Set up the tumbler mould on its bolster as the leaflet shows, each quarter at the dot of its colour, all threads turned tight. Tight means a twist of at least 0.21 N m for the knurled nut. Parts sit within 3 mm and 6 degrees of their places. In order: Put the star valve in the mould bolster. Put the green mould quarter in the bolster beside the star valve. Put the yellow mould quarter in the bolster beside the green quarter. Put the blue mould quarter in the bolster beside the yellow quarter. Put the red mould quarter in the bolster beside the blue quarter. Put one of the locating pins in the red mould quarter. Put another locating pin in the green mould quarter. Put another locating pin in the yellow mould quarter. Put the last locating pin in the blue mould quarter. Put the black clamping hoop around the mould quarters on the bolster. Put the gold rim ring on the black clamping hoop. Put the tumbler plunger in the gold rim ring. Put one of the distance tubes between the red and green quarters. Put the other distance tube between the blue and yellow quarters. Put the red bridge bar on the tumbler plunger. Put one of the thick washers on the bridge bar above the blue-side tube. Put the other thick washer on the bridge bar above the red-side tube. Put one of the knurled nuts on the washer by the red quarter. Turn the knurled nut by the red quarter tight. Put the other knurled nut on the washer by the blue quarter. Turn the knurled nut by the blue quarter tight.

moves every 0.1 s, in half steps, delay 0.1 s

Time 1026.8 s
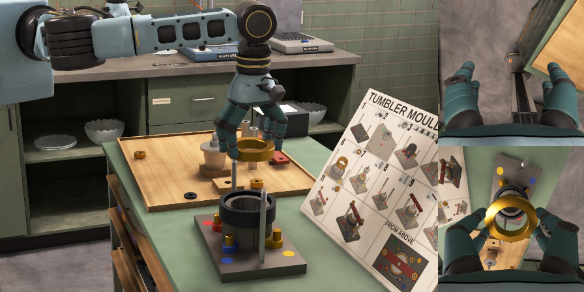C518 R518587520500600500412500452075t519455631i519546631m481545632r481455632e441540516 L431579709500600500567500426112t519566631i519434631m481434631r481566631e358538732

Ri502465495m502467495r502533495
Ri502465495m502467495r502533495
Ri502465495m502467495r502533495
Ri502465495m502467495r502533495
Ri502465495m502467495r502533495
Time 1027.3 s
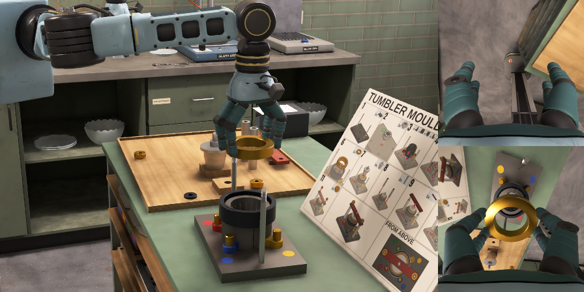C518 R518587520500600500412500452075t519455631i519546631m481545632r481455632e441540516 L430579709500600500568500426112t519566631i519434631m481434631r481566631e358538733

Ri502465495m502467495r502533495
Ri502465495m502467495r502533495
R497504504i502465495m502467495r502533495
R495516509i502465495m502467495r502533495
R495546513i502465495m502467495r502533495
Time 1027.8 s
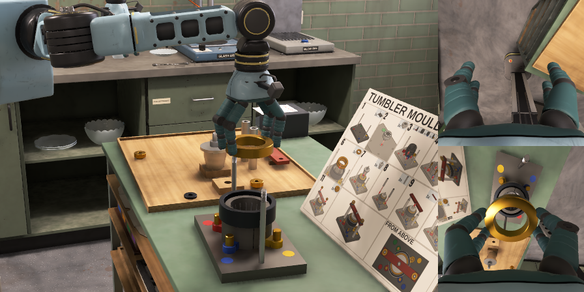C518 R518587521500600500412500452075t519455631i519546631m481545632r481455632e441540516 L430579710500600500568500426112t519566631i519434631m481434631r481566631e358538733

R494576512i502465495m502467495r502533495
R494592507i502465495m502467495r502533495
R495590503i502465495m502467495r502533495
R496574500i502465495m502467495r502533495
R496556500i502465495m502467495r502533495e504514500
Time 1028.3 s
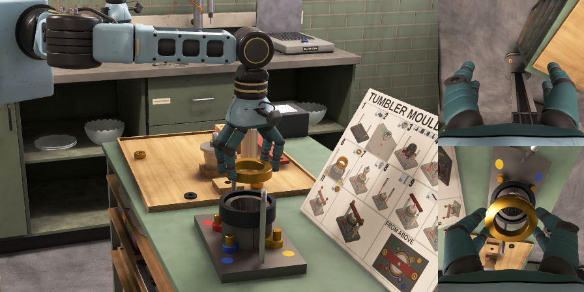C518 R517601522500600500412500452075t519455631i519546631m481545632r481455632e441541516 L430579710500600500568500426112t519566631i519434631m481434631r481566631e358538733

R494534501i502465495m502467495r502533495
Ri502465495m502467495r503533495
Ri503465495m503467495r503533495
Ri503465495m503467495r503533495
R498494501i503465495m503467495r503533495
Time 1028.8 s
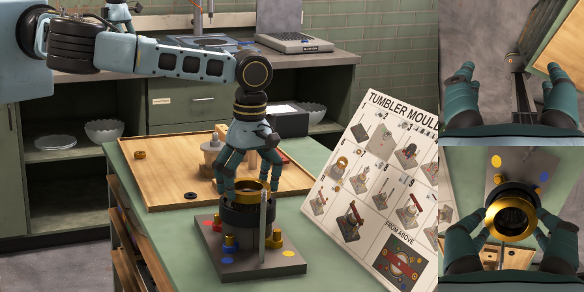C518 R517610522500600500412500452075t519455631i519546631m481545632r481455632e441543516 L430579710500600500568500426112t519566631i519434631m481434631r481566631e358538733

Ri503465495m503467495r503533495
Ri503465495m503467495r503533495
Ri503465495m503467495r503533495
Ri503465495m503467495r503533495
Ri503465495m503467495r503533495
Ri503465495m503467495r503533495
Ri503465495m503467495r503533495
R496494500t499522498i503465495m503467495r503533495
R494492501i503465495m503467495r503533495
Ri503465495m503467495r503533495
Ri503465495m503467495r503533495
Ri503465495m503467495r503533495
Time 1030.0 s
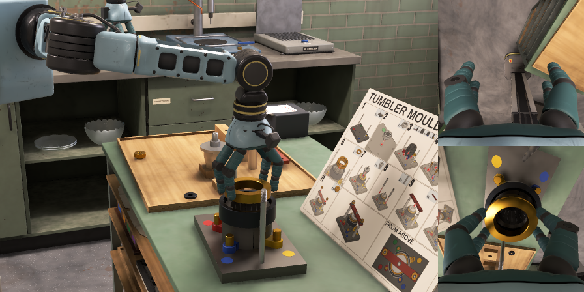C518 R517609522500600500412500452075t519455631i519546631m481545632r481455632e441543516 L430579710500600500568500426112t519566631i519434631m481434631r481566631e358538733

Ri503465495m503467495r503533495
Ri503465495m503467495r503533495
Ri503465495m503467495r503533495
Ri503465495m503467495r503533495
Ri503465495m503467495r503533495
Ri503465495m503467495r503533495
Ri503465495m503467495r503533495
Ri503465495m503467495r503533495
Ri503465495m503467495r503533495
Ri503465495m503467495r503533495
Ri503465495m503467495r503533495
Ri503465495m503467495r503533495
R497496499i503465495m503467495r504533495
R497498495i504465495m504467495r504533495
R497502493i504465495m504467495r504533495
R498504490i504465495m504467495r504533495
R497506493t498522498i504465495m504467495r504533495
R496506495i504465495m504467495r504533495
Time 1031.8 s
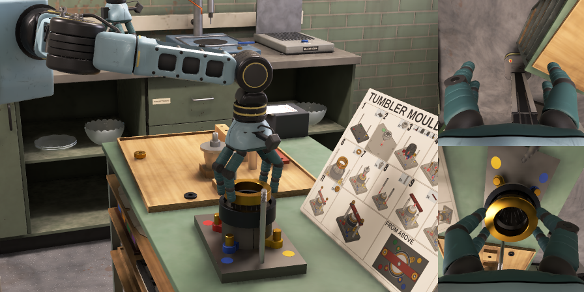C518 R517610521500600500412500452075t519455631i519546631m481545632r481455632e441543516 L430579710500600500568500426112t519566631i519434631m481434631r481566631e358538733

R496506500i504465495m504467495r504533495
R496506500i504465495m504467495r504533495
R496504502i504465495m504466495r504533495
R496502500i504465495m504466495r504533495
Ri504465495m504466495r504533495
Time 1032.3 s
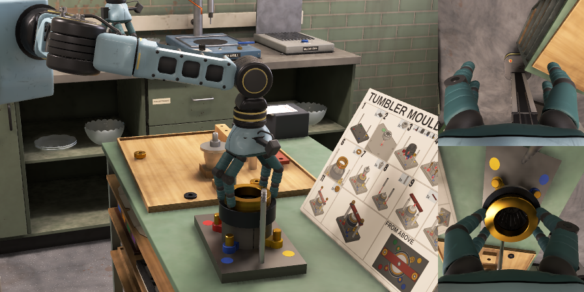C518 R517612521500600500412500452075t518455631i519546631m481545632r481456632e442543516 L430579710500600500568500426112t519566631i519434631m481434631r481566631e358538733

Ri504465495m504467495r504533495
Ri504465495m504467495r504533495
Ri504465495m504467495r504533495
Ri504465495m504466495r504533495
Ri504465495m504466495r504533495
R498500501t500514499i502477498m502478498r502522498
R498500501500498500500t500503500i501495500m501495500r501505500
R496494502t500499500i500502500m500502500r500498500
R496480502t500497500i500504500m500504500r500496500
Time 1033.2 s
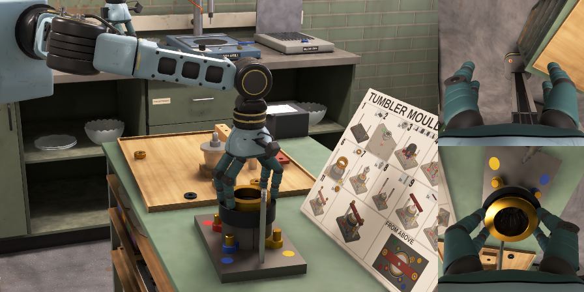C518 R517613521500600500412500452077t518454631i519547631m481546631r481455631e442543516 L430579710500600500568500426112t519566631i519434631m481434631r481566631e358538733

R496464500t500494500i500505500m500505500r500495500
R496454500t500494500i500505500m500505500r500494500
R496460500t500496500i500503500m500503500r500496500
R497472499i500501500
hold
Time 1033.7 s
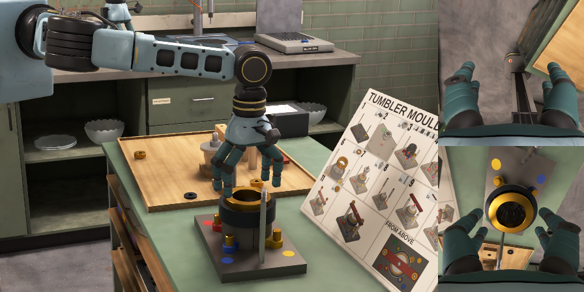C518 R517607521500600500413500452089t518448631i519552631m481552631r481449632e441542516 L430579710500600500568500426112t519566631i519434631m481434631r481566631e358538733

hold
hold
hold
R495472509t500508500i500493500m500493500r500507500
R492446521500494500500t500512500i500489500m500489500r500510500
R485426558500484500500t500512500i500489500r500510500e490496498
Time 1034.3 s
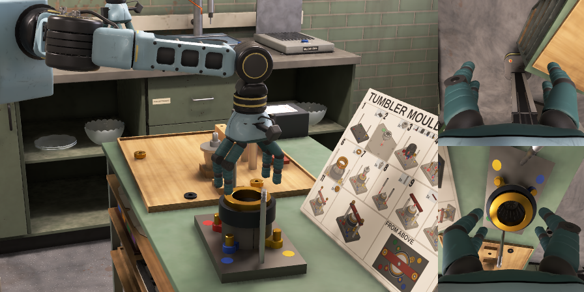C518 R517605521500600500413500452087t518449631i519551631m481551631r481449632e441542516 L430579710500600500568500426112t519566631i519434631m481434631r481566631e358538733

R476422598500470500500t500511500i500489500m500489500r500510500e497498499
R467438635500460500500t500512500i500489500m500489500r500511500
R463458659500452500500t500510500i500489500m500489500r500511500
R460484672500448500500t500505500i500494500m500490500r500510500
R458502677501446502500t500503500i500495500m500495500r500505500
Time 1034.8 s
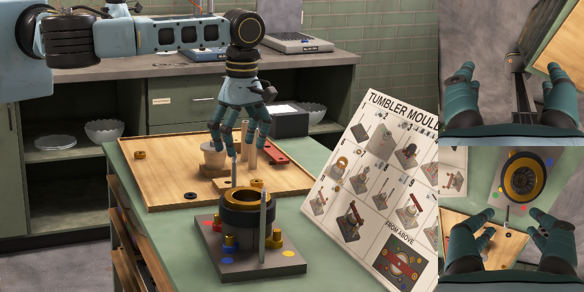C518 R513593539500600499423500436051t518468631i519535631m481535632r481465632e440541516 L430579710500600500568500426112t519566631i519434631m481434631r481566631e358538733

R457516680503446501500t500503499i500496499m500496499r500504499e560516525
R457524680503446501500t500510498i500487497m500488497r500512497e573522532
R455528681503446501500t500501500i500498500m500499500r500501500
R456530678503446501500r500499500
R455532676503448501500i500504501
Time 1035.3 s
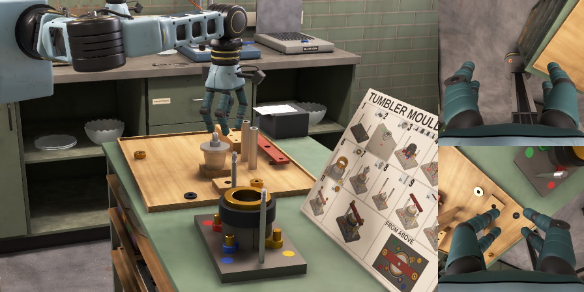C518 R506595574500600499451499413034t518476630i519525630m481525630r481475630e451543521 L430579710500600500568500426112t519566631i519434631m481434631r481566631e358538733

R459534670503450501500
R461534651503454501500t500499500m500501500
R467534631503460501500
R474532599503470501500
R481528571502480499500
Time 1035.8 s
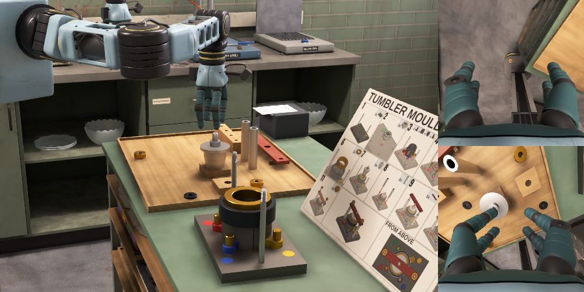C518 R500601603500600499479499402041t518471631i519529631m481529631r481471631e470549535 L430579710500600500568500426112t519566631i519434631m481434631r481566631e358538733

R487520542502488499500
hold
hold
hold
hold
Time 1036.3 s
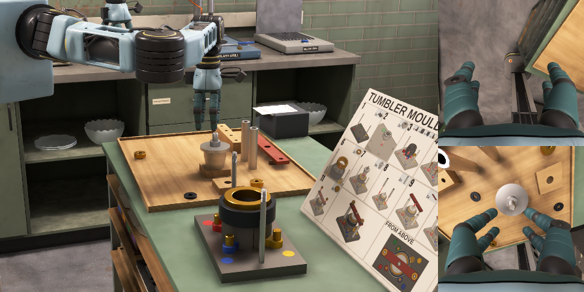C518 R497606614500600500491500400042t518471631i519529631m481529631r481471631e475552541 L430579710500600500568500426112t519566631i519434631m481434631r481566631e358538733

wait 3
R497500499
hold
hold
R496520497
R497542495
R497558495
R498560496
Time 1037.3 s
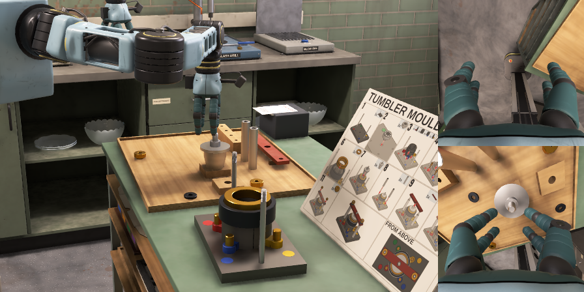C518 R497610614500600500491500400042t518471631i519529631m481529631r481471631e475552541 L430579710500600500568500426112t519566631i519434631m481434631r481566631e358538733

R497548499
R496532500
R496516500
hold
hold
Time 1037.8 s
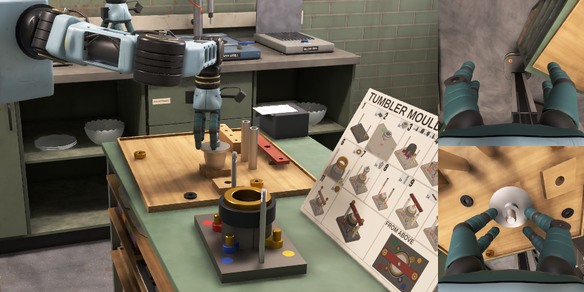C518 R497617614500600500491500400042t518471631i519529631m481529631r481471631e475554541 L430579710500600500568500426112t519566631i519434631m481434631r481566631e358538733

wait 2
Rt500512500i500488500m500488500r500512500
hold
Rt500512500i500488500m500487500r500512500
Rt500508500i500488500m500492500r500511500
Rt500509497i500486495m500486495r500513495
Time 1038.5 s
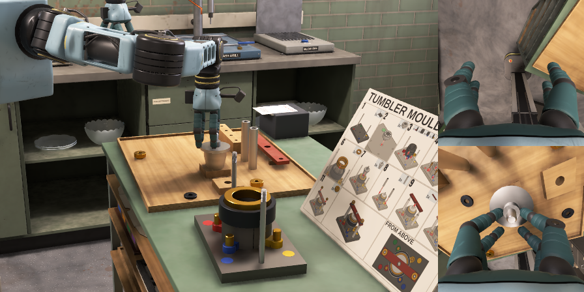C518 R497617614500600500491500400023t518481631i519521631m481519631r481481631e474554541 L430579710500600500568500426112t519566631i519434631m481434631r481566631e358538733

Rt500518491i500472486m500474486r500525487
Rt500526485i500462476m500467477r500531478
Ri500463477m500475482r500524483
R497496499t500528486i500462477m500475483r500525484
R499474498
